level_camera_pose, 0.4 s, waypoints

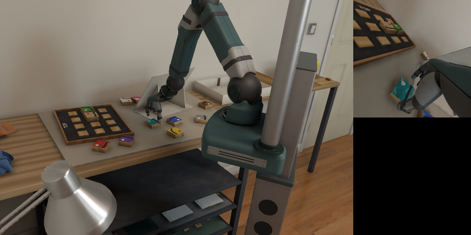R -55 653 1442, -1 100 3, -65 -3 76, 44, tips 15 6 125, 15 87 126, 7 43 74. Base. Camera 708, 3 41 91, 100 -8 0
R486663611499600503435497576044t500500500i500500500m500500500 B500500500

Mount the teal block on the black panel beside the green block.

R486669611499600503435497576038t500504500i500497500
